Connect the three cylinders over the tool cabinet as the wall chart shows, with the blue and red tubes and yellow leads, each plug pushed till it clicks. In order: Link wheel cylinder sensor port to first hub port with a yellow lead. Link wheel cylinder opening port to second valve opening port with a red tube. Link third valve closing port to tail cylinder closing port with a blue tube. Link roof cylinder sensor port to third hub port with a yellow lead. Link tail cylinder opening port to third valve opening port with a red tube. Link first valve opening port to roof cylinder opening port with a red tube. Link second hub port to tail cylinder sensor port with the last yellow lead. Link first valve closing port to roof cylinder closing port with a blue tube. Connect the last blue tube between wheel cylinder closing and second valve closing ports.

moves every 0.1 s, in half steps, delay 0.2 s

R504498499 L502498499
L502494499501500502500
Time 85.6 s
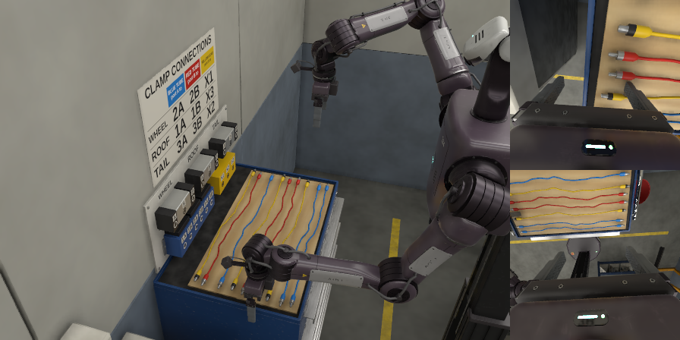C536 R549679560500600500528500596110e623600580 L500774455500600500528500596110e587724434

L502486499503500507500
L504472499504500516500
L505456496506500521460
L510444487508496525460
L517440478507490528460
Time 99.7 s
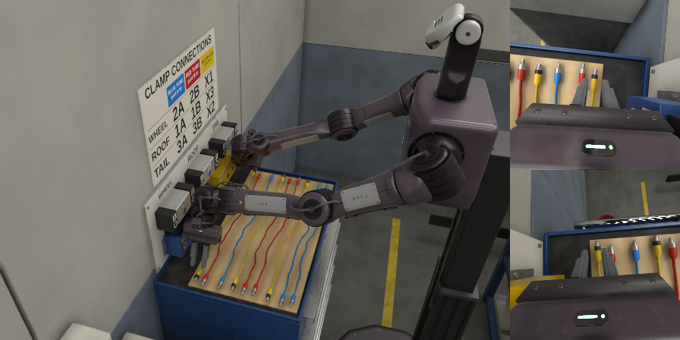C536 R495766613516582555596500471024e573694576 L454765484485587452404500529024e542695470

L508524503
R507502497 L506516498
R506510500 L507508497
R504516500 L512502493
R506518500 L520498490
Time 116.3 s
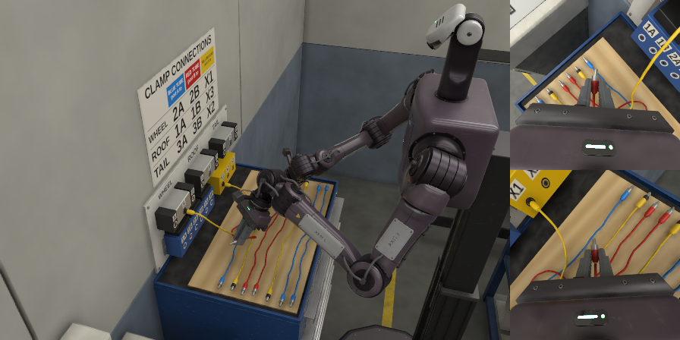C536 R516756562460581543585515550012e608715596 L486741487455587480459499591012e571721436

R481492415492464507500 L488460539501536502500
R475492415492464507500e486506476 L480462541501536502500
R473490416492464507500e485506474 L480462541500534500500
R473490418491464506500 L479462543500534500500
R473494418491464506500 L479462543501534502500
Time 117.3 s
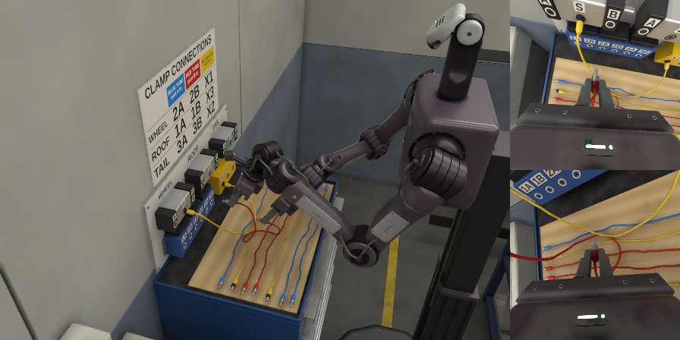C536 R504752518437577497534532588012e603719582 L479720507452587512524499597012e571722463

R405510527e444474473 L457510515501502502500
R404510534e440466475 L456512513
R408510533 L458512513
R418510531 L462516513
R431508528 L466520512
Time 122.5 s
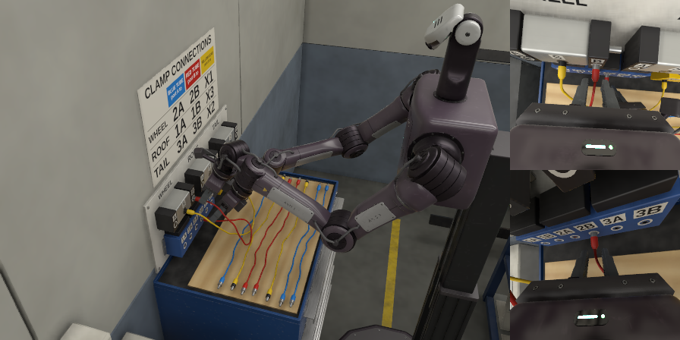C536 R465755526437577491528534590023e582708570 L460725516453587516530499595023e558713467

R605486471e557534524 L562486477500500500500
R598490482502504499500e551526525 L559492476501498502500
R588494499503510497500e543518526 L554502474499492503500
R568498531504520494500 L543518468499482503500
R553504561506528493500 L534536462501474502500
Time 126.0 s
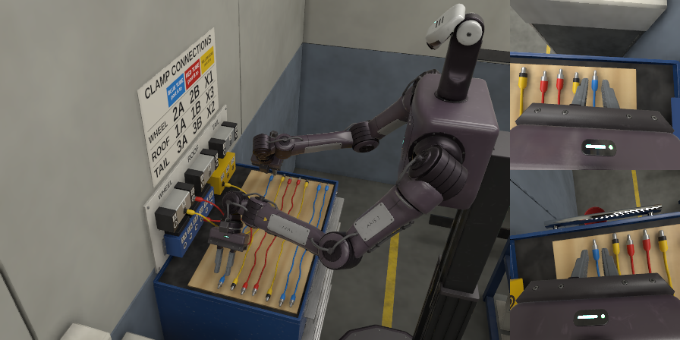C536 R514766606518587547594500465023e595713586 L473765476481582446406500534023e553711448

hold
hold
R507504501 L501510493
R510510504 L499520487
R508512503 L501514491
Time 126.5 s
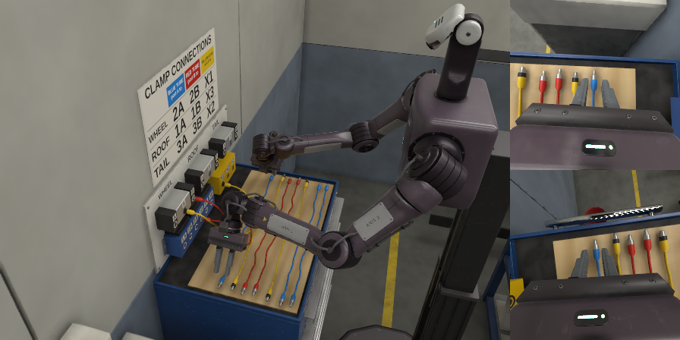C536 R514766606518587547594500465023e595713586 L472766476481582446406500534023e553711448

R504512500 L503504497
R504518499 L504510499
R504522499 L502520499
R502522499 L502520499
R502518499 L502516499
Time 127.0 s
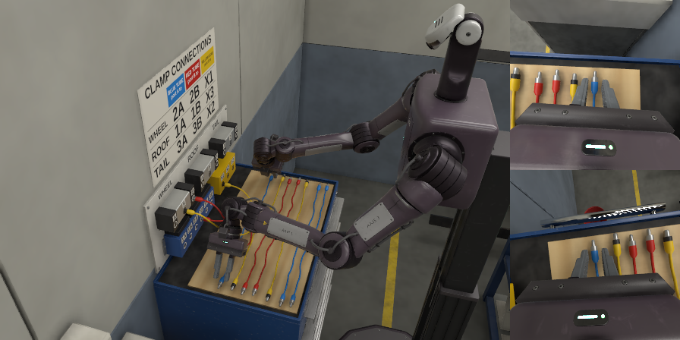C536 R515771607518587547594500465023e596713586 L472770474481582446406500534023e554712448

R502508499
hold
L502502499500500500500
R504502499500500500477 L502502499500500500476
hold
hold
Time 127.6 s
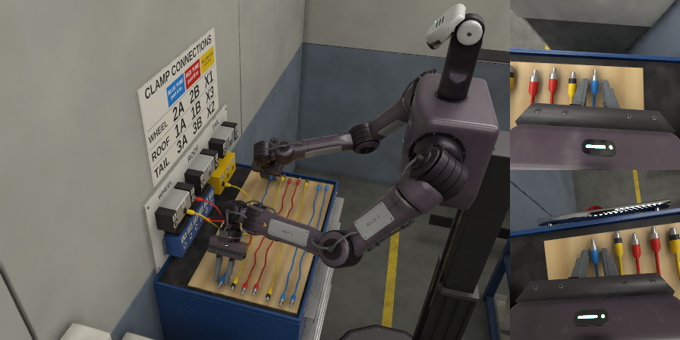C536 R515773607518587547594500465023e595713585 L472773475481582446406500534023e554712450

hold
hold
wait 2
R500496500500496500500 L503496501500504500500
R499486496500490500500 L502488506500510500500
R498468490500480500500 L509474511500518500500
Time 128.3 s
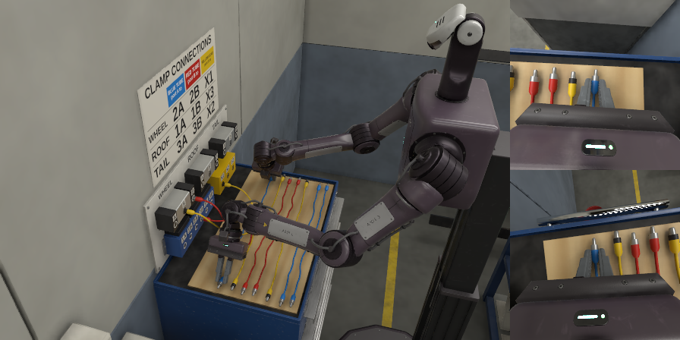C536 R515773607518586547594500465012e595713585 L472773475481582446406500534012e553712450

R499454481500472500500 L520462518501526502500
R504444473501466502500 L539460527500532500500
R505442465500464500500 L551466536500534500500
R505442464500464500500 L555470540500534500500
R503444464500464500500 L558472541500534500500
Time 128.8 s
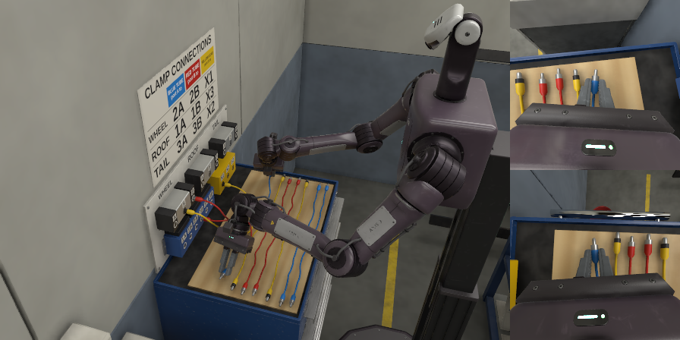C536 R514765603507587550599500485012e601715588 L476766479470582451415500552012e557714442

R504444462500464500500 L558472543500534500500
R504444462500464500500e511508491 L559472545499534498500
R503444464500464500500 L557472544499534498500e517508489
R500444463499464498500 L554474543500534500500e518508491
R491450467499464498500 L543480543500534500500
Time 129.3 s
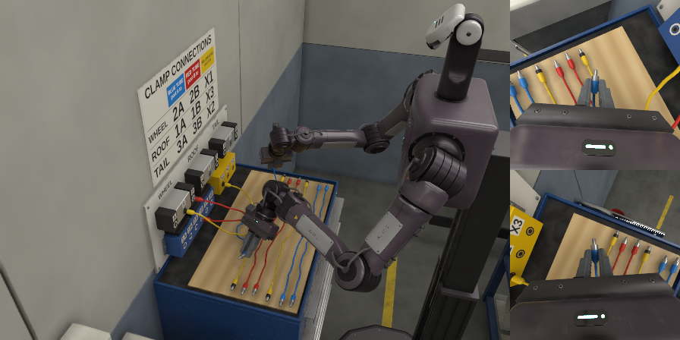C536 R514749593489586549598501520012e607717590 L492759491456582463436500577012e562715433

R482454471500464500500 L531486546500534500500
R474460478500464500500 L521490547500534500500
R470462480500462500500 L515492548500534500500
R470462480501462502500 L514492550502534499500
R469460478501464502500 L515492548502534499500
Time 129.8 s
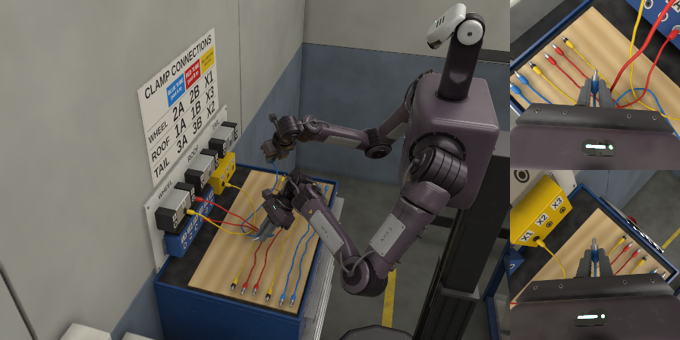C536 R511736584474587542585500553012e606719585 L502754503446582479464500593012e565716431

R469460478500464500500 L515492548500534500500
R470462480500464500500 L513492549500534500500
R468464480501464502500 L509492548500534500500
R470468484501466502500 L496496545502532499500
R469480493500472500500 L469502541502526499500
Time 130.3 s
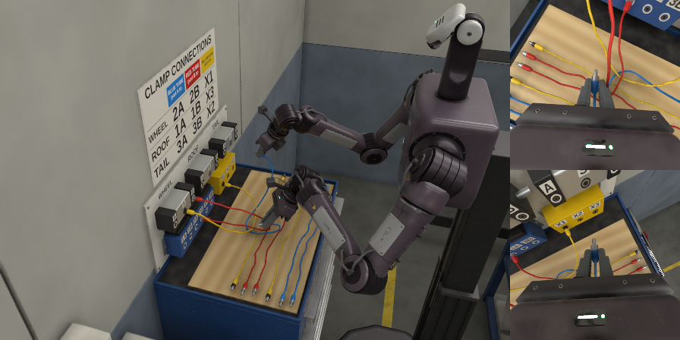C536 R502726579461587531561500579012e601720577 L505752517443582497496500600012e566718434

R468492500500478500500 L442506538500522500500
R466500507500484500500 L419508535501518502500
R463504510500486500500 L407510531501514502500
R464508512500486500500 L404512530500514500500
R468510511501488502500 L406510529500512500500
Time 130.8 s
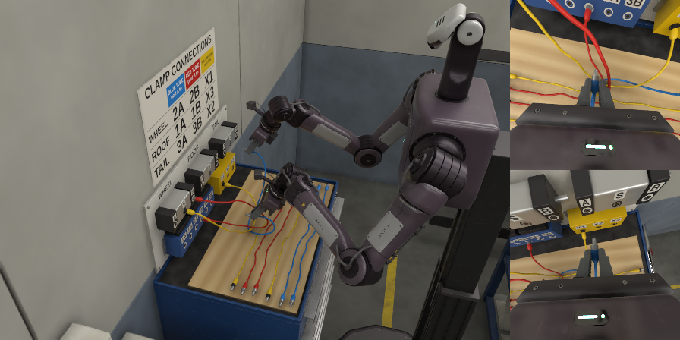C536 R492722577454587520540500592012e595717571 L493753528444582511520500598012e564719442

R470514510501492502500 L417510525503508501500e454466547
R472516511500494500500 L433508521503506501500
R480514508 L455506512
R489512504 L476504505
R498506501 L491500499
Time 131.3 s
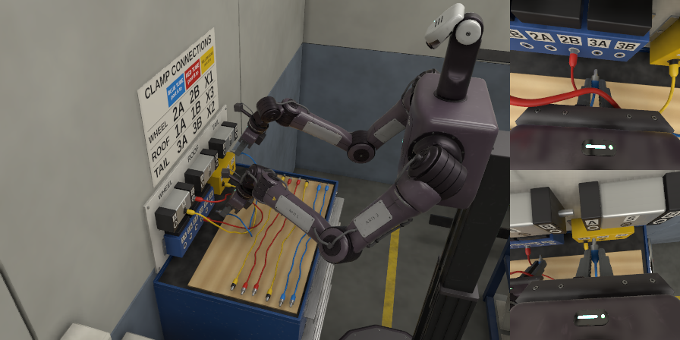C536 R482726581453587516531500595012e590714573 L469757536446582517530500595012e554712455

hold
hold
L501498497
hold
hold
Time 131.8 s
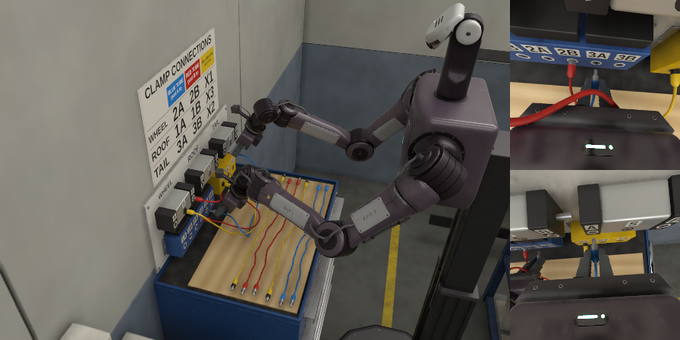C536 R480727581452587515531500595012e589713574 L466757537445582517530500595012e552710457

R501498497
R503496497
hold
hold
hold
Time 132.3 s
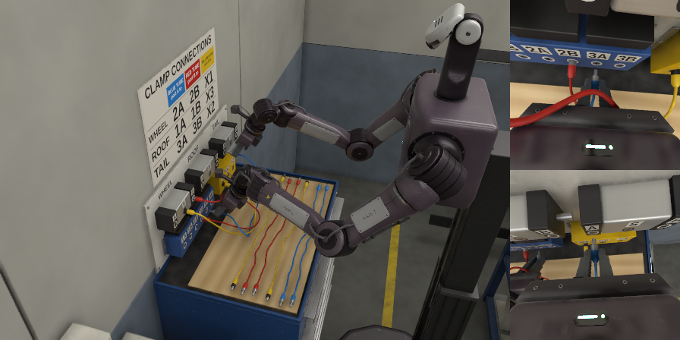C536 R480727581452587515531500595012e589713574 L466758537445582517530500595012e552710457

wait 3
R500498500 L499496498
R496496501 L494496500
R494496502 L493496503
R494500502 L493498503
R494502500 L494500502
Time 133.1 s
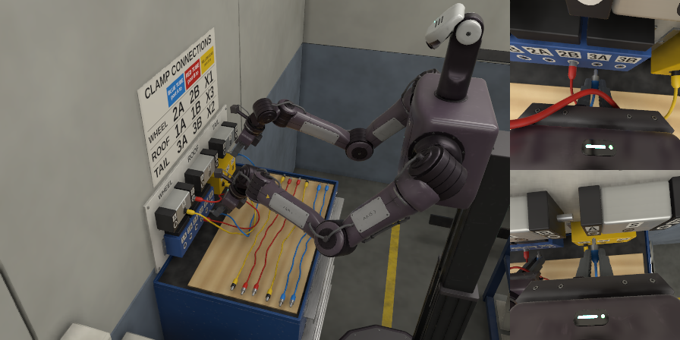C536 R479727581452587515531500595012e589712574 L465757537445582517530500595012e552710457

R494500502 L494500502
R494500502 L494500500
R494498500 L494498500
R494498500 L492496501
R490496502501500502500 L488494503501500502500
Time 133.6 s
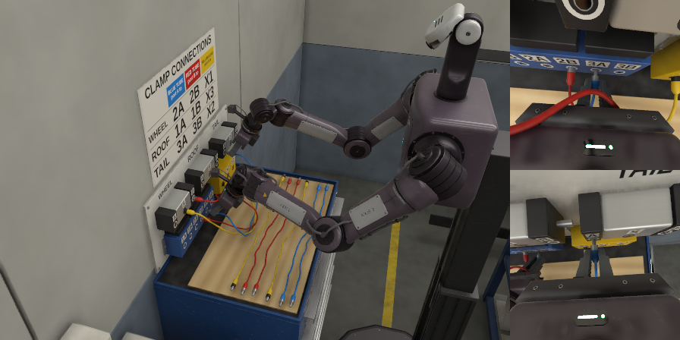C536 R477728582452587515531500595012e587711574 L462758538445582517530500595012e550708459

R486496503501500504500 L486494503501500504500
R484496504 L484494504
R484496504500500506500 L484492504502500506500
R481496506 L481492506
R479494506 L477492507
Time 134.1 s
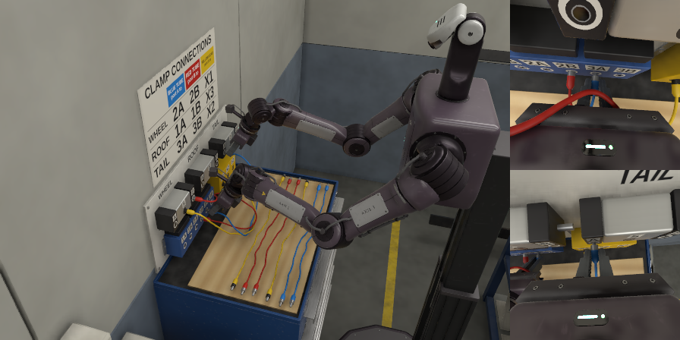C536 R476728583453587516531499595012e585709575 L461758538445582517530500595012e549707461

R477494507 L473492509
hold
hold
R490496502501500504500 L492496501501500502500
R500498500501500502512 L499498498500500500511
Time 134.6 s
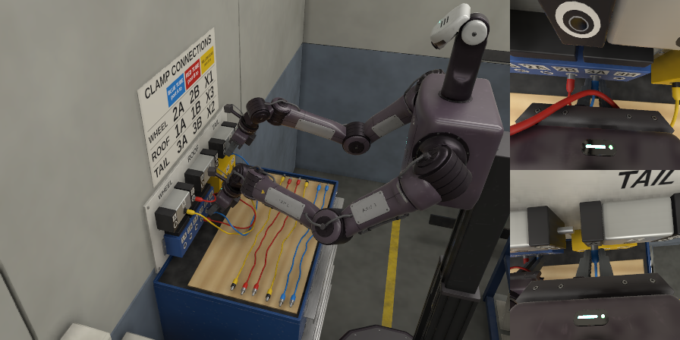C536 R474728583452587516530500595012e584708576 L460758539445582517530501595012e548705463

R502498499 L501498497
R502498499501500502500 L501498497
R500498500
hold
hold
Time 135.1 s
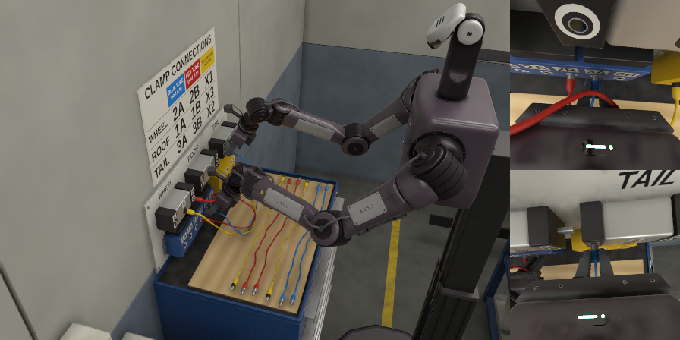C536 R474727583453587516530499595021e585709575 L460758539445582516530501595012e549706462

R507496497 L507496497
R513494495 L513494495
R521492494 L521490494
R532488489 L538486487500498500500
R543486485500504500500 L556484479500496500500
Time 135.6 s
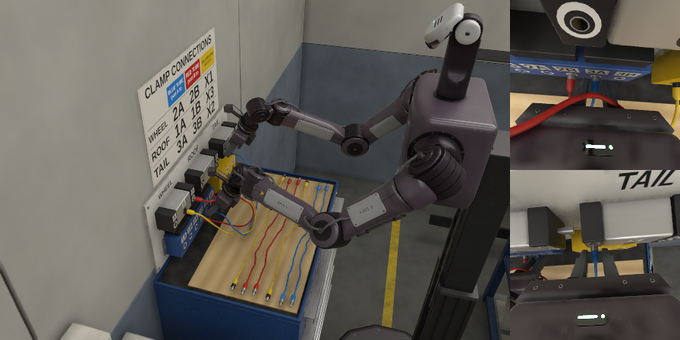C536 R475727583452586516530499595024e585709575 L460757538445582517530501595023e549707461

R553488483500508500500 L575484472500494500500
R556490484500510500500 L589486469500490500500
R555492486500512500500 L596488466500488500500
R553494487500512500500 L599488467500486500500
R554498489500514500500 L594490464500484500500
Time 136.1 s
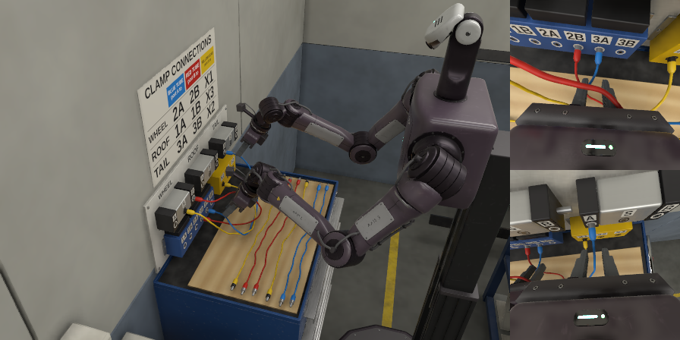C536 R486725579453586518535500594024e593716572 L476754533444582514526501597023e557715450

R553504492500516500500 L584492462499484498500
R551516499500522500500 L561496458499478496500
R549528508501528502500 L533500454499472496500
R546540518501532504500 L510504449499468496500
R545548521503534503500 L498506447500466496500
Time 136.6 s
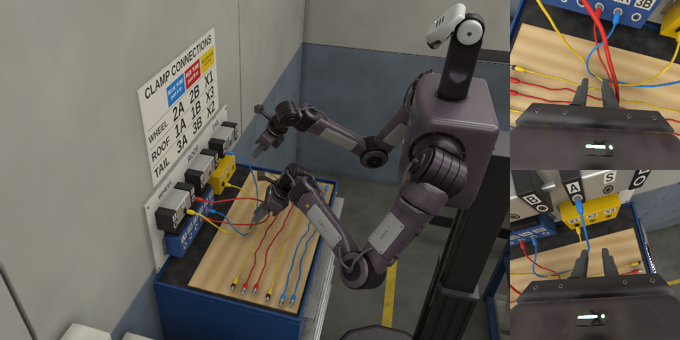C536 R500725577456586525549500587024e603721575 L499751522443582505510501599023e566719438

R545550521503536503500 L493506445500466496500
R546548523503536503500 L492506443500466496500
R547548520503536503500 L492506443500464496500
R547548520503536503500e517490532 L493508445502464495500
R541546522503536503500 L491508445502464495500
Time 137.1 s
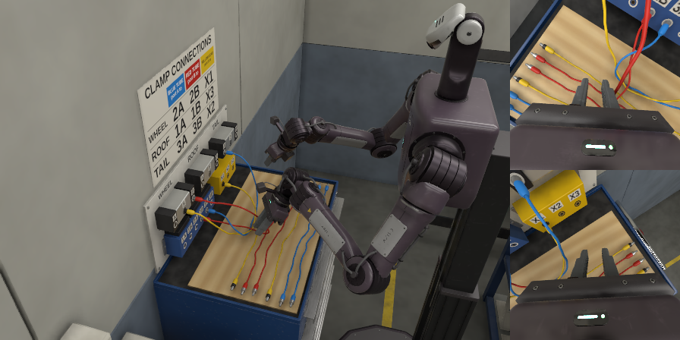C536 R512738583464584541575500567024e613720590 L499753508448584488479501598023e568719434

R538542524503536501500 L492510447501466497500
R532536526500536500500 L491512450500466500500
R526532526500536500500 L488514449500464500500
R523530525500536500500 L488514449500464500500
R522528528500536500500 L489516451500464500500
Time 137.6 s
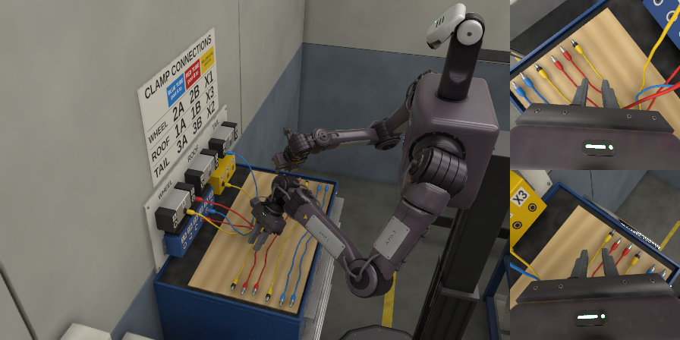C536 R523750589479582553593500537024e617717597 L496756493457586474448500585023e569719432

R521528526500534500500 L489516451500466500500
R524528527500534500500 L489516451500466500500
R524528527500536500500 L489516451500464500500
R518526527500536500500 L487516456500466500500
R500524526500532500500 L475516471501468502500
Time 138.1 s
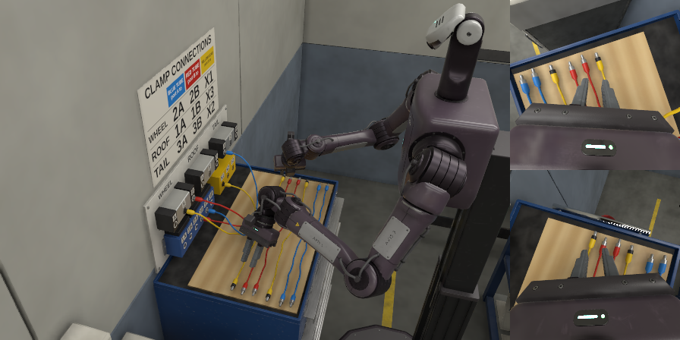C536 R529759597498582557600500504024e615717596 L492761480469587461423500563023e568719432

R483520522500528500500 L466514486499472503500
R476512514501522502500 L467510498498480501500
R476506510501512502500 L474506506500488500500
R489502504 L488500507
R500498500
